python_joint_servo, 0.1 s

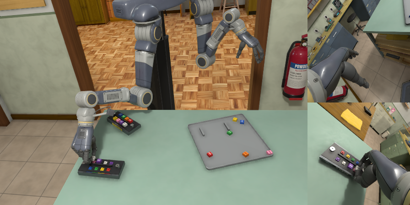R joints 78 32 10 82 12 -81 -29, 187 -706 43, -1 0 -100, 53 -85 -1, 5, tips 18 32 107, 18 59 108, 7 45 63, -10 42 56, -22 42 51. L joints -23 12 26 138 -3 -111 -6, 371 200 138, 0 0 -100, -100 0 0, 96, tips 15 12 123, 21 -106 124, 4 -106 125, -13 -107 122, -28 -104 102. Torso joints 558. Base. Camera 940 -1014 775, -62 56 -55, 72 68 -12
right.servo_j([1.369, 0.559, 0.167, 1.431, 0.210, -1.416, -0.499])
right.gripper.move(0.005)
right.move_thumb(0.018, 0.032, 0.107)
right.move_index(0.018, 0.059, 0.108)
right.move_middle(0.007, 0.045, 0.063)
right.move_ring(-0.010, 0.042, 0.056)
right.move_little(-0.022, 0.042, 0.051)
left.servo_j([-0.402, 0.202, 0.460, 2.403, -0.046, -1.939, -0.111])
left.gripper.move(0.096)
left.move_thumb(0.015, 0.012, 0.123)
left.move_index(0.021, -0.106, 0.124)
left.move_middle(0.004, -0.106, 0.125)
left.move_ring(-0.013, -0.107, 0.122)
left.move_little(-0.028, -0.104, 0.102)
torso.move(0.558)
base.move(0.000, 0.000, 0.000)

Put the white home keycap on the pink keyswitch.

right.servo_j([1.369, 0.556, 0.170, 1.433, 0.211, -1.412, -0.492])
right.gripper.move(0.000)
right.move_thumb(0.018, 0.038, 0.104)
right.move_index(0.019, 0.052, 0.105)
